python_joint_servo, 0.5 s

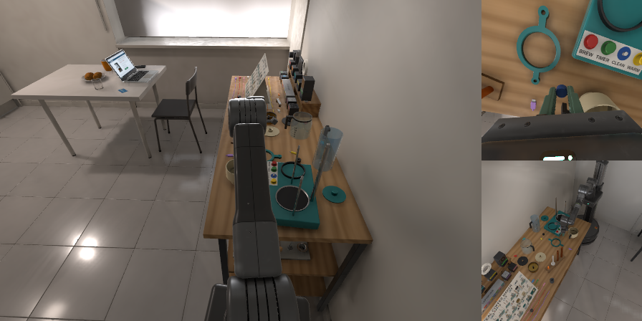R joints -11 75 29 0 76 78, 801 84 112, 0 1 -100, -92 -40 -1, 21. Torso joints 529. Base. Camera -82 14 780, 76 12 -64, 15 -99 0
arm.servo_j([-0.198, 1.301, 0.510, 0.006, 1.323, 1.358])
arm.gripper.move(0.021)
torso.move(0.529)
base.move(0.000, 0.000, 0.000)

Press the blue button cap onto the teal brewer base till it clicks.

arm.servo_j([-0.092, 1.123, 0.945, 0.004, 1.075, 0.940])
arm.gripper.move(0.000)
